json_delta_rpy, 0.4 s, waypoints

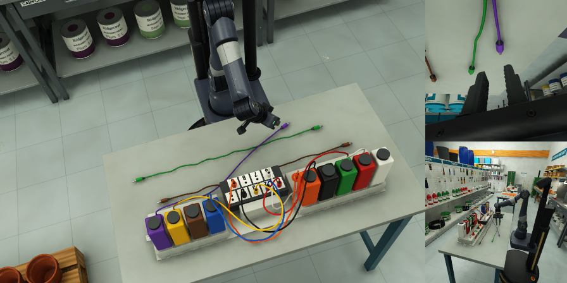R 340 113 117, -21 53 -82, -86 -50 -11, 24. Base. Camera 1222 -237 1443, -55 7 -83, 27 96 -10

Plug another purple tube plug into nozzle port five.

{"arm": {"position": {"x": -14.0, "y": 5.4, "z": -49.5}, "rotation": {"roll": 6.1, "pitch": 10.6, "yaw": -8.0}}}
